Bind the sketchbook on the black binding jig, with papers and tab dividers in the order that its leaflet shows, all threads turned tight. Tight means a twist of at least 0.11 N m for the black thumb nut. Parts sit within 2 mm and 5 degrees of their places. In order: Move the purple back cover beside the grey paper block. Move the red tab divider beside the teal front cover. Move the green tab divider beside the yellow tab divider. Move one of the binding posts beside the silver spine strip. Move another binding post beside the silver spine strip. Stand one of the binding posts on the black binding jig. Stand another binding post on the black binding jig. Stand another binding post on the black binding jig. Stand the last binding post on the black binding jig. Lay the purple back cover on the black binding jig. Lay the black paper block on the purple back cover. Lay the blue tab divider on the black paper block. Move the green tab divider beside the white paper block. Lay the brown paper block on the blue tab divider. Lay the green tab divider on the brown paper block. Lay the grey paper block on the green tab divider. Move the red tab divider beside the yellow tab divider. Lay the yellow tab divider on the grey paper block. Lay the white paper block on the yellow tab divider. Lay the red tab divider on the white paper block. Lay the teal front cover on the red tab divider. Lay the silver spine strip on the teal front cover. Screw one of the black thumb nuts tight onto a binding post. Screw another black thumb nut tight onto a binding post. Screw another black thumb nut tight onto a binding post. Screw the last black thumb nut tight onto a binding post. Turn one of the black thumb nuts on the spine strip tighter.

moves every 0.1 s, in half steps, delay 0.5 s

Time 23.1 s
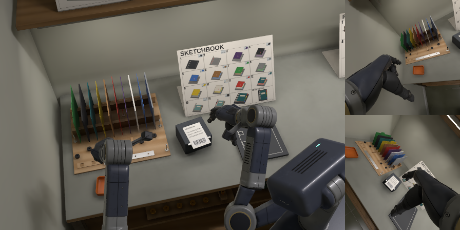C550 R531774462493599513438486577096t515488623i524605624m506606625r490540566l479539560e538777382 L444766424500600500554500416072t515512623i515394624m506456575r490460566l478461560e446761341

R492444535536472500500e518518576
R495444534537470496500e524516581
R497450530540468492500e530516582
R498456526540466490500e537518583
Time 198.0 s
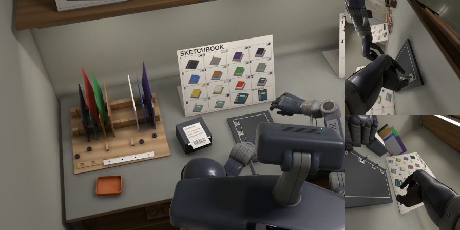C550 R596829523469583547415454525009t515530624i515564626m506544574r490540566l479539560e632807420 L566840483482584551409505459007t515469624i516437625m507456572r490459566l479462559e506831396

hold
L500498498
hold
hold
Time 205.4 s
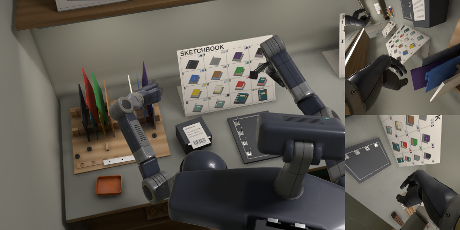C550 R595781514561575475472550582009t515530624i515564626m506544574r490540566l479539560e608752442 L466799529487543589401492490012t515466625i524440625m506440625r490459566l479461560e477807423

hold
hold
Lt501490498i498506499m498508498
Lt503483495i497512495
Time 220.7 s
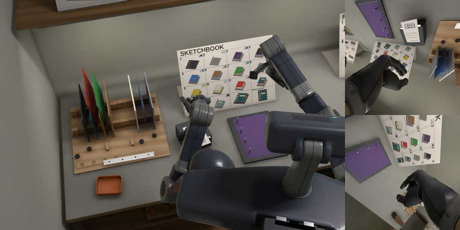C550 R595781514561575475472550582009t515530624i515564626m506544574r490540566l479539560e609752443 L495782500448523582435427479012t515466624i524440626m507439625r490459566l479461560e488812421

L399514498503494478500
L399514498503494478500
L399512498503494480500
L397512498501494480500
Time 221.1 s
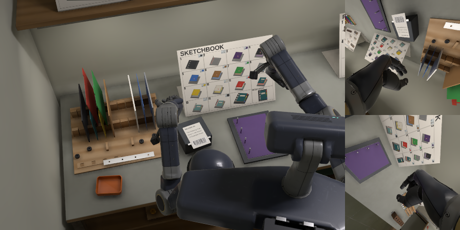C550 R595781513561575475472550582009t515530624i515564626m506544574r490540566l479539560e609752443 L472785501449531580425439475012t515466624i524440626m507439625r490459566l479461560e485813415

L397514498501494478500
L397514498503494478500
L399514498503494478500
L397512498503494478500
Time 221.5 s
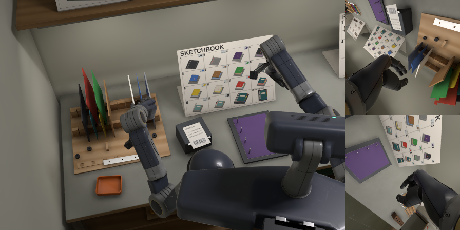C550 R595781514561575475472550582009t515530624i515564626m506544574r490540566l479539560e609752443 L449789501451537579417453471012t515466624i524440626m507439625r490459566l479461560e480811414

L397512498503494480500
L399514498501494480500
L404516503501494480500
L427524515502496486500
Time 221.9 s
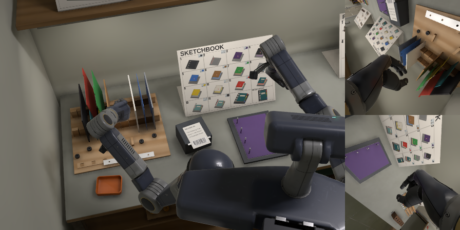C550 R595781514561575475472550582009t515530624i515564626m506544574r490540566l479539560e609752443 L426793501455545577411469466012t515466624i524440626m507439625r490459566l479461560e471804416

L455532527501496492500
L479530531
L494522525
L502512512
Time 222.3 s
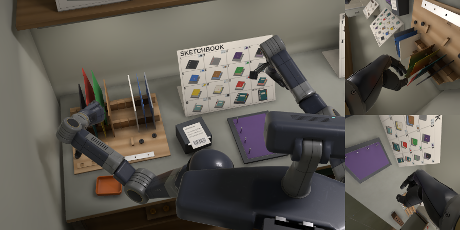C550 R595781514561575475472550582009t515530624i515564626m506544574r490540566l479539560e610752443 L404797502460550577409484463012t515466624i524440626m507439625r490459566l479461560e460791420

L502502500500500500500
hold
hold
hold
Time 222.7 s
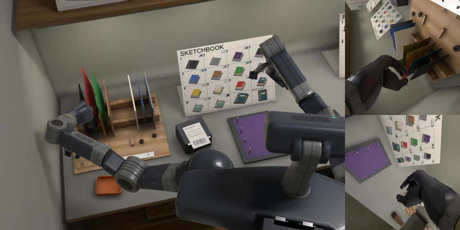C550 R595781514561575475472550582009t515530624i515564626m506544574r490540566l479539560e610752443 L397803509461551576409488461012t515466624i524440626m507439625r490459566l479461560e456782424

hold
hold
hold
L505496497
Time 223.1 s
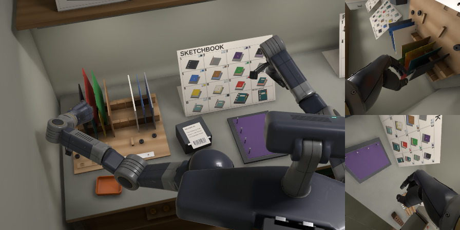C550 R595781514561575475472550582009t515530624i515564626m506544574r490540566l479539560e610752443 L397804509461551576409488461012t515466624i524440626m507439625r490459566l479461560e456782424

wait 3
L503508494
L503518492
L501528492
L501534492500500502500
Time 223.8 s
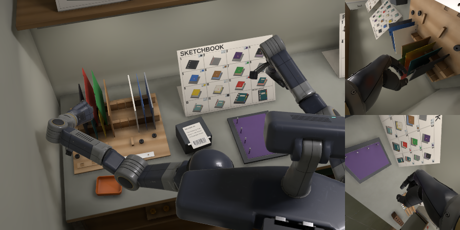C550 R595781514561575475472550582009t515530624i515564626m506544574r490540566l479539560e610752443 L397804509461551576409488461012t515466624i524440626m507439625r490459566l479461560e456782424

L501536492
L503536494
L503528496
L502522498
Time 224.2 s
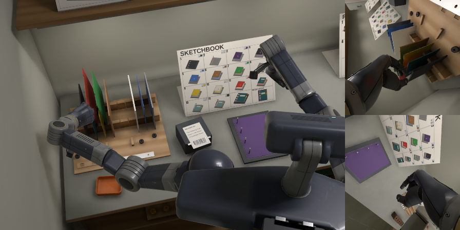C550 R595781514561575475472550582009t515530624i515564626m506544574r490540566l479539560e610752443 L397808508461551576409488461012t515466624i524440626m507439625r490459566l479461560e457784424

Lm500499501
L504514499
hold
Lm501497502
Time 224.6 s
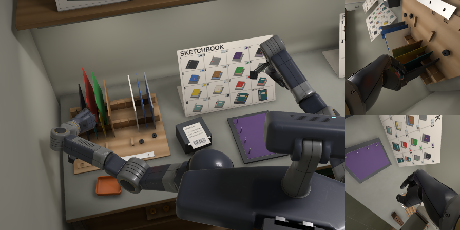C550 R595781514561575475472550582009t515530624i515564626m506544574r490540566l479539560e610752443 L397815508460551576409487461011t515466624i524440626m506440624r490459566l479461560e458785423

hold
Lt500496500i500506500m501503501
Lm501504500
Lt500496500i500506500m501505500
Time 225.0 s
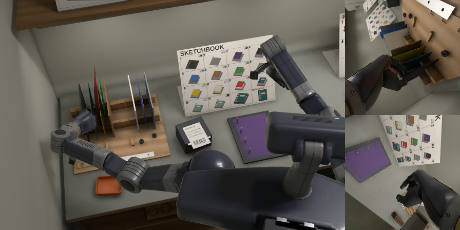C550 R595781513561575475472550582009t515530624i515564626m506544574r490540566l479539560e609752443 L397816508461551577409488461011t515466624i524440626m505442624r490459566l479461560e457785423

Lt500496500i500505500m501500500
Lt500493497i499504498m500503498r500500499l500500499
Lt502481492i498509495m500508495r500500497l500500497
Lt503471486i496515493m499513493l501500497
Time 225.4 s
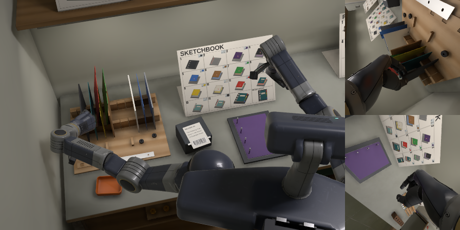C550 R595781513561575475472550582009t515530624i515564626m506544574r490540566l479539560e609752443 L397816508461551577409488461005t515464624i524444626m506444625r490459566l479461560e457785423

Lt504470485i496515493m499513493r500500497
Lr500500497l501499498
Ll501500498
Lr500500497l500500498
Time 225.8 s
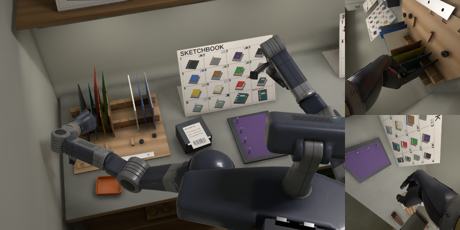C550 R595781513561575475472550582009t515530624i515564626m506544574r490540566l479539560e609752443 L397816508461551577409488461001t515462624i524446625m506446625r490459565l478461559e458785423

Lr500500497l500500498
hold
Lr500499497l500499498
hold
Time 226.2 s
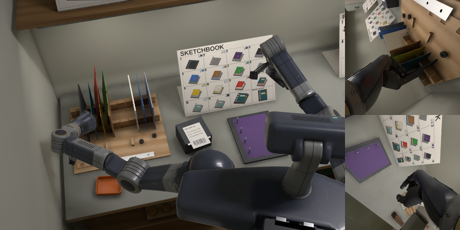C550 R595781513561575475472550582009t515530624i515564626m506544574r490540566l479539560e609752443 L397817508461551576409487462000t513462624i521447625m501447624r490459562l479460556e458785423

Lt505474488i499512495m504511494l500499498
L500500498t504480492i500509497m504508496r499499498
Lt503485494i500507497m503506497l500499499
Lt501488496i500506497m501504498l500499499
Lt501491497i499505498m501502499r500499499
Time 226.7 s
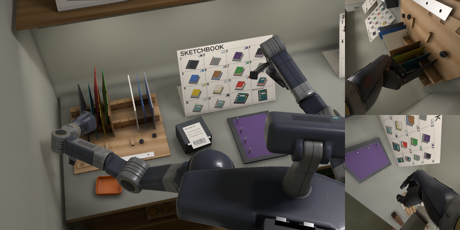C550 R595781513561575475472550582009t515530624i515564626m506544574r490540566l479539560e609752443 L397817508461551576409487462000t513462624i521447625m501447624r490459558l479460553e458785423

L502506498t500492498i499504499
L503508496t500493498i499503499m501501500r500499500
L503510496t500494499r500500501l500500501
L500512498t500495499m501501500
Li500503499r500500502l501501502
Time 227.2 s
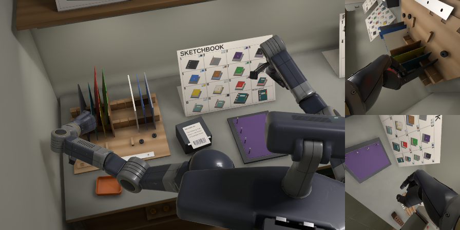C550 R595781513561575475472550582009t515530624i515564626m506544574r490540566l479539560e609752443 L397816508461551576409488461002t515463624i523446625m505446624r490457556l478458551e458785423

Lt500496498r500500502
Lm501500499r500501502l501501502
Lm501500500
Lt500496499i499502499
Lr500500501
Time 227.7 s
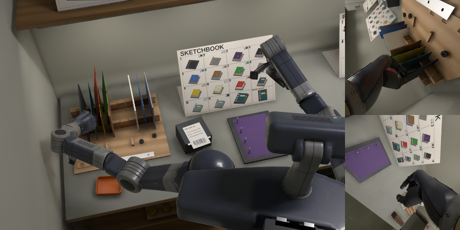C550 R595781513561575475472550582009t515530624i515564626m506544574r490540566l479539560e609752443 L397816508461551577409488461002t515463624i523446625m506446625r490458557l478458552e457784424

L503510496l500500501
L503504496
L501496494
L504494486
L506496477
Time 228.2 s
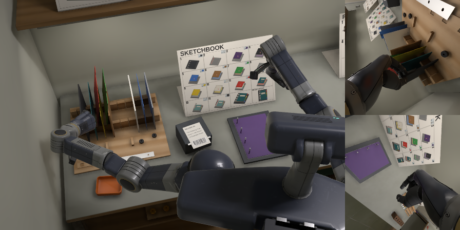C550 R595781513561575475472550582009t515530624i515564626m506544574r490540566l479539560e609752443 L397816508461551577409488461002t515463624i524445625m506446625r490458559l479459554e457784424

L506498473
L506498477
Le498502489
L503500496
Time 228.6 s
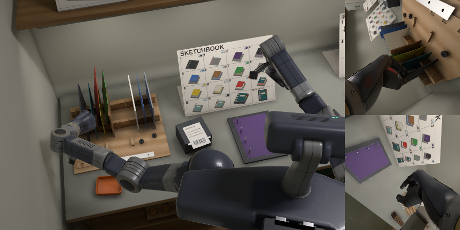C550 R595781514561575475472550582009t515530624i515564626m506544574r490540566l479539560e609752443 L397816507461552576409488461003t515463624i524445625m507445626r490458560l478459554e458786423

hold
hold
hold
L502502498
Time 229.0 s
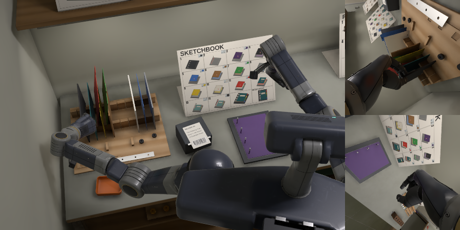C550 R595781513561575475472550582009t515530624i515564626m506544574r490540566l479539560e610752443 L398816503461551576409487461003t515463624i523445625m507445625r490458560l478459554e459789420

L500504498t502496499i500502500m499502499
L500506498
L502508498
hold
hold
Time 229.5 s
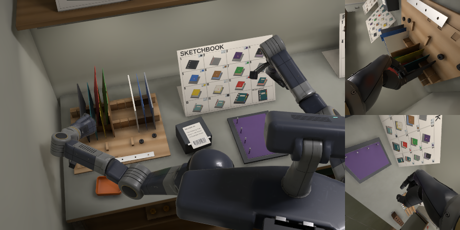C550 R595781514561575475472550582009t515530624i515564626m506544574r490540566l479539560e610752443 L398816504460551576409487461003t514463624i523445625m507445625r490458560l478459554e459789420

hold
hold
hold
Lt502489497i499506498m500505498r500500501
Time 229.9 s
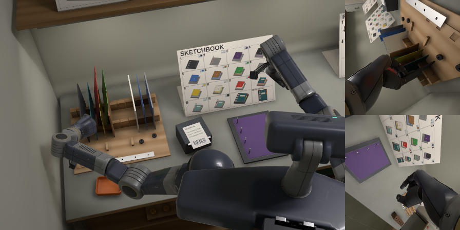C550 R595781513561575475472550582009t515530624i515564626m506544574r490540566l479539560e610752443 L398818504460551576409487461003t515463624i524445626m506445625r490458560l478459554e459789420

Lt504478491i498511495m500510495r499500500
Lt505469485i496516493m499514492r500500498l500500499
Li496515493l500499498
Lr500499497
Lt505477490i499512495m500510495l500499498
Lt505479491i499511496m501509496r500499498
hold
Lt504475489i498512495m500511495l501500499
L501494496t504472487i497514494m499512493
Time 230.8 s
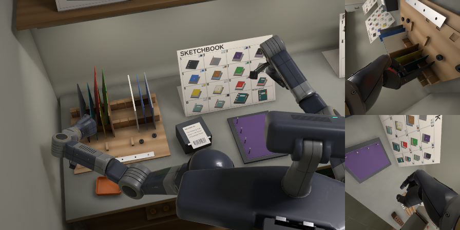C550 R595781514561575475472550582009t515530624i515564626m506544574r490540566l479539560e610752443 L398818504461551576409487462000t514461624i522446625m505447624r490458558l478459553e459789420

L501490494498500500500t505470485i497515493m499514492
L502490490496500499500t504473487i497514494m499512493
L502494488494500499500t504478491i498511496m501509496r499499499
L502498490494500499500t503475489i496512495m502510495
L503502492494500499500t503472487i495514494m501511494
Lt503470485i495516493m499513493
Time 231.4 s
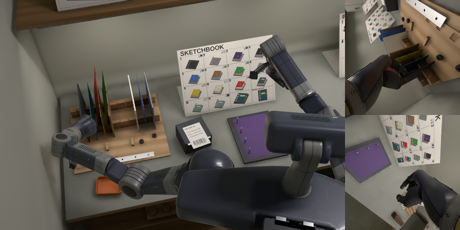C550 R595781514561575475472550582009t515530624i515564626m506544574r490540566l479539560e610752443 L398818503461552576409487462000t515462624i523446625m506447625r490457556l478458551e458789420

hold
hold
Lt505469485
hold
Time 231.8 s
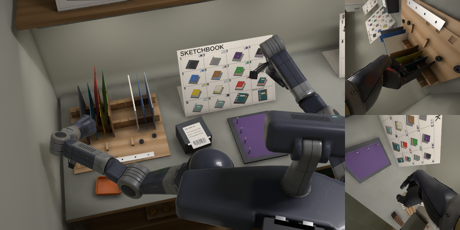C550 R595781514561575475472550582009t515530624i515564626m506544574r490540566l479539560e610752443 L398817502462555574408486463000t516462624i524446626m505447624r490457556l478458551e458788420

hold
L501492496
L501488494
L502490488498498500500
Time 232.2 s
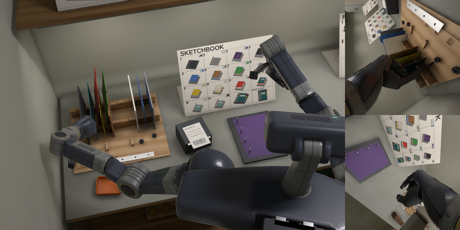C550 R595781514561575475472550582009t515530624i515564626m506544574r490540566l479539560e610752443 L398818502462556573408486463000t514462624i523447625m501447624r489457556l478458551e458788420

L504494485494498499500
L504498486
L502502490496498499500
Lt503469484m504513493
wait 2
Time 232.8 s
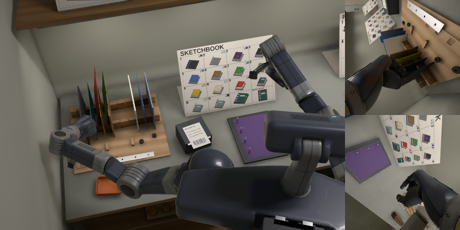C550 R595781514561575475472550582009t515530624i515564626m506544574r490540566l479539560e610752443 L398817501462558572408486463000t515462624i523447626m501447624r489457556l478458551e458788419

hold
Lt502476490i498512495m503511495
Lt500492497i499504498m501503498
Lt500501500i500499500m499499500
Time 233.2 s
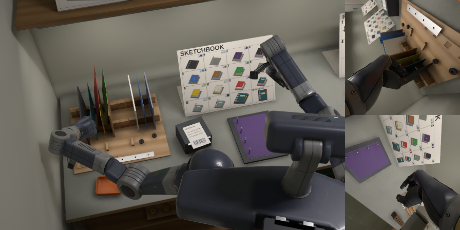C550 R595781513561575475472550582009t515530624i515564626m506544574r490540566l479539560e610752443 L399818500462559571408485464000t515462624i523447626m502447624r489457556l478458551e458788419

Lt500502500i500498500m498498500
L502500498t500503500i500497500m499497500
Lt500503500i500497500m499497500
Lm499497500
hold
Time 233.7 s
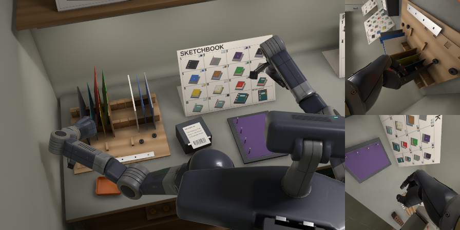C550 R595781514561575475472550582009t515530624i515564626m506544574r490540566l479539560e610752443 L398818500462560571408485463001t515462624i523446626m504447624r489457556l478458551e458788419

Li500498500m501499500r500501502l500501501
Lm502499500r501504504l501503503
Li501498500m502499501r500501505l500501504
Lm502499501r500501503l500501503
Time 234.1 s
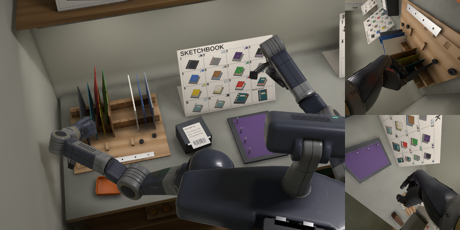C550 R595781514561575475472550582009t515530624i515564626m506544574r490540566l479539560e610752443 L398818500462560570408485463008t514466624i523442626m502443624r489457556l478458551e458788419

Lm502499501r500499505l500499504
Lm502499500l501501504
Ll501501504
Li500501499r500500502
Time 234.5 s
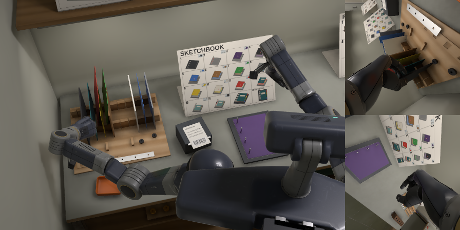C550 R595781514561575475472550582009t515530624i515564626m506544574r490540566l479539560e610752443 L398818500462560570408485463011t514466624i523440626m503441624r490459558l479460553e458788419

hold
L502498498502500500500r500501501
L500498500506500501500r500501501
L500498502510500502500
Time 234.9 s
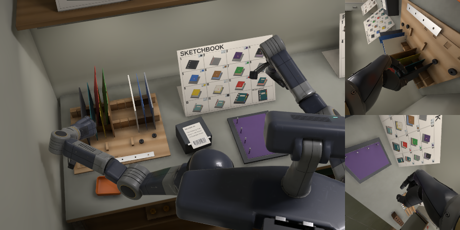C550 R595781514561575475472550582009t515530624i515564626m506544574r490540566l479539560e610752443 L398818500462560570408485463012t514466624i524439626m506440625r490459564l479461558e458788419

L499498506515500504500
L500500510519498505500
L500500510518498503500
L501500506512500502500
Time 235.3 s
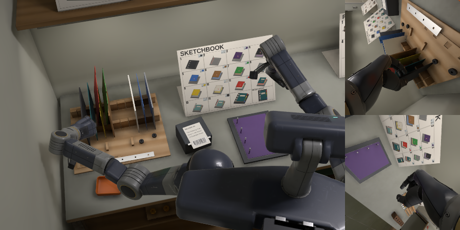C550 R595781514561575475472550582009t515530624i515564626m506544574r490540566l479539560e610752443 L398818500462558572408486463012t515466624i524440625m506440625r490459566l479461559e458788419

L502496502508500501500
hold
L501496496
hold
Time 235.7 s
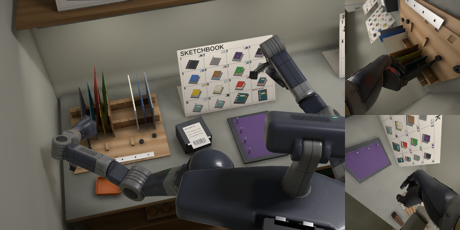C550 R595781514561575475472550582009t515530624i515564626m506544574r490540566l479539560e610752443 L398818503460548578409488460012t515466624i524440625m506440625r490460566l479461559e460791419

hold
hold
Lt500496500i500504500m500505500
hold
Lm500505500
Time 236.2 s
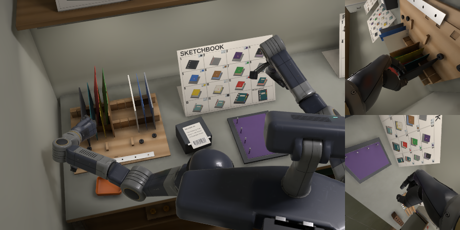C550 R595781514561575475472550582009t515530624i515564626m506544574r490540566l479539560e610752443 L398818503460546579409489460012t515466624i524440625m506440625r490460566l479461559e460791419

Lt500496500i500502500
Li500499500m500500499
Lt501496499i499502500m500503499
Lt502485494i498508497m500509496r500500498l500499498
Lt504475488i497514494m499515493r500500497l501500497
Lt504472485i497515493m499516491l501500497
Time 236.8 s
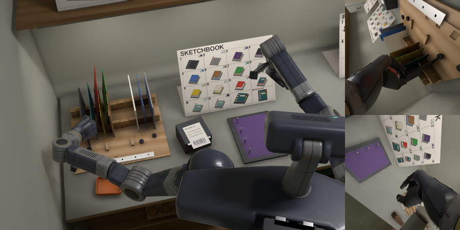C550 R595781514561575475472550582009t515530624i515564626m506544574r490540566l479539560e610752443 L398818503460546579409489460004t515463624i524443625m506444626r490460566l479461559e460791419

Lt504471486i497515494r500500497l501500497
Li498514494m500515492r500500497
Ll500500498
Lr500500497l500500498
hold
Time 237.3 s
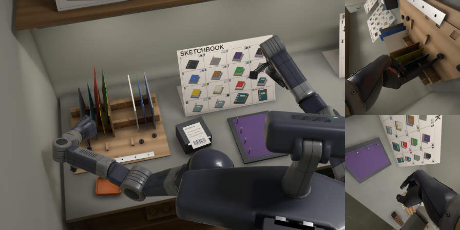C550 R595781514561575475472550582009t515530624i515564626m506544574r490540566l479539560e610752443 L398818503460546579409489460000t515460623i523445625m505445625r490460563l479461557e460791419

Lr500499497l500499498
hold
L503496496
L503484496t503471486r499499499l500499499
L503466496
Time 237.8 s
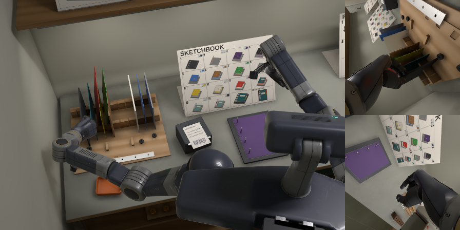C550 R595781514561575475472550582009t515530624i515564626m506544574r490540566l479539560e610752443 L398818503460546579409489460000t515461624i524446625m505446625r490460560l479461554e460791419

L503442496
L503422496r500499499l500499499
L501408492
L504400486
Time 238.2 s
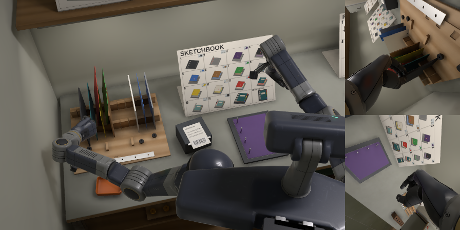C550 R595781514561575475472550582009t515530624i515564626m506544574r490540566l479539560e610752443 L398817503460546579409490460000t515461624i524446625m505446625r490459557l479460552e460791419

L505394483
L505394481
L505392481
L507392481
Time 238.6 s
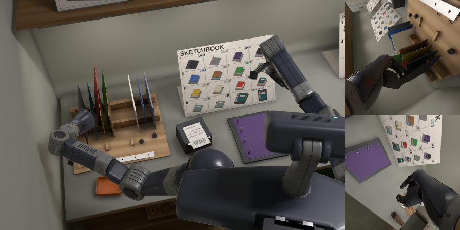C550 R595781514561575475472550582009t515530624i515564626m506544574r490540566l479539560e610752443 L398802503460546579409489460000t515461624i524446625m505446625r490458556l478458551e458789419

L509394481e474452498
L519402483500500502500
L553440486499500504500
L587480489501502506500
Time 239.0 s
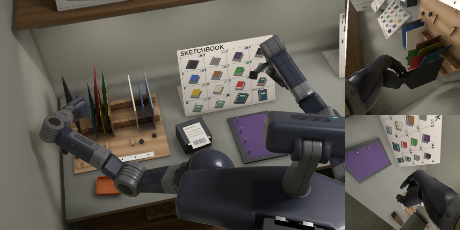C550 R595781514561575475472550582009t515530624i515564626m506544574r490540566l479539560e610752443 L398779499460546579409489460000t514460623i524446625m505445626r490458556l478458551e454782420

L604508494501502506500
L606518497501500506500
L606522497499500506500
L608522497499502506500
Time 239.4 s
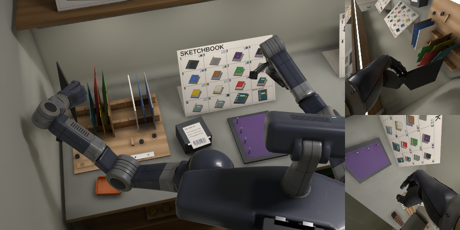C550 R595781513561575475472550582009t515530624i515564626m506544574r490540566l479539560e610752443 L404760496459546579409488460000t514460623i524446625m505445626r490458556l478458551e452777420

L606522495501502506500
L606522495501500504500
L606522497499500506500
L606524497498502510500
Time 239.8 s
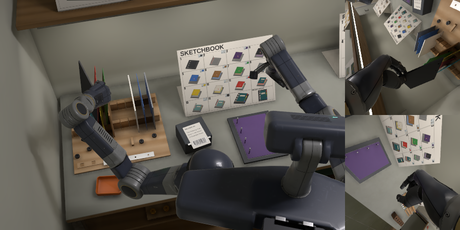C550 R595781514561575475472550582009t515530624i515564626m506544574r490540566l479539560e610752443 L426763495457544579410483460000t514460623i524446625m505445626r490458556l478458551e461792420

L604528496498502512500
L604530496497500516500
L602532496497500522500
L602534496496502524500
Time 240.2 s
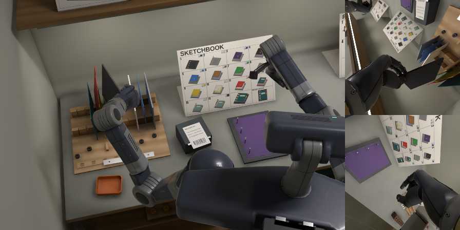C550 R595781514561575475472550582009t515530624i515564626m506544574r490540566l479539560e609752443 L449768495454542578411479460000t514460623i524446625m505445626r490458556l478458551e472803419

L602538496498502526500
L602540496498502528500
L600538494498500528500t503473486m500516490r500499499
L600538494496500528500
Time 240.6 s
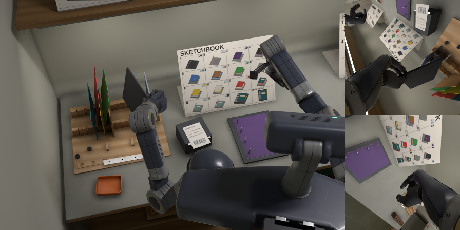C550 R595781514561575475472550582009t515530624i515564626m506544574r490540566l479539560e609752443 L472775494449538578414467460000t514460623i524446625m505445626r490458556l478458551e483812416

L600538496496500528500e535512485
L600538496498500528500e528508490
L600540496498500528500
L600540496498500528500i496514494m498515492
